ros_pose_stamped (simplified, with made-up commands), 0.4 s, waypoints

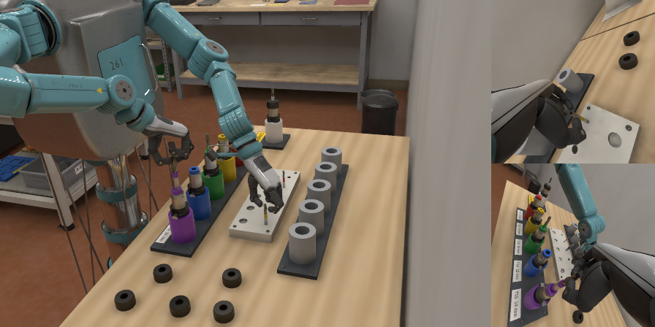R 328 -193 216, 0 0 -100, 71 71 0, 3, tips 18 34 106, 18 58 108, 6 45 63. L 516 -114 69, 0 0 -100, -89 46 0, 11, tips 18 -29 107, 18 -65 108, 6 -44 74. Base. Camera 805 -1008 702, -31 83 -47, 95 32 -6
right_pose: {position: {x: 0.3282, y: -0.1930, z: 0.2159}, orientation: {x: -0.383, y: -0.924, z: -0.002, w: 0.000}}
right_gripper: {position: 0.0026}
right_thumb: {thumb_x: 0.0177, thumb_y: 0.0336, thumb_z: 0.1061}
right_index: {index_x: 0.0184, index_y: 0.0578, index_z: 0.1084}
right_middle: {middle_x: 0.0064, middle_y: 0.0447, middle_z: 0.0629}
left_pose: {position: {x: 0.5156, y: -0.1140, z: 0.0687}, orientation: {x: 0.521, y: -0.853, z: 0.001, w: 0.003}}
left_gripper: {position: 0.0107}
left_thumb: {thumb_x: 0.0177, thumb_y: -0.0287, thumb_z: 0.1067}
left_index: {index_x: 0.0178, index_y: -0.0653, index_z: 0.1076}
left_middle: {middle_x: 0.0065, middle_y: -0.0435, middle_z: 0.0740}
base: {forward: 0.0000, left: 0.0000, turn_left: 0.000}

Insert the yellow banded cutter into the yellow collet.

right_pose: {position: {x: 0.3282, y: -0.1930, z: 0.2162}, orientation: {x: -0.383, y: -0.924, z: -0.002, w: 0.000}}
right_gripper: {position: 0.0000}
right_thumb: {thumb_x: 0.0176, thumb_y: 0.0364, thumb_z: 0.1037}
right_index: {index_x: 0.0194, index_y: 0.0522, index_z: 0.1056}
left_pose: {position: {x: 0.5156, y: -0.1140, z: 0.0647}, orientation: {x: 0.521, y: -0.853, z: 0.002, w: 0.001}}
left_gripper: {position: 0.0109}
left_index: {index_x: 0.0180, index_y: -0.0655, index_z: 0.1081}
left_middle: {middle_x: 0.0065, middle_y: -0.0436, middle_z: 0.0735}
base: {forward: -0.0001, left: -0.0003, turn_left: 0.000}
